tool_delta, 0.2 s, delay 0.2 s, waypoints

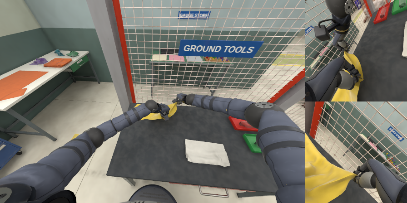R 206 602 577, -2 98 17, -13 -17 98, 0, tips 14 50 122, 23 54 127, 3 45 124, -12 47 122, -28 49 109. L 87 603 447, 5 100 5, -74 7 -67, 0, tips 13 -46 122, 21 -53 126, 4 -56 126, -13 -47 122, -28 -49 109. Base. Head 5 45. Camera 1578, 0 71 71, 100 0 0

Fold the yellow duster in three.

R514490448497500499500t506529483i496477490m502493496r500501500l500501500 L479522447501502509500t506476487i499520491m501512495r500500500l500500500 B500500500
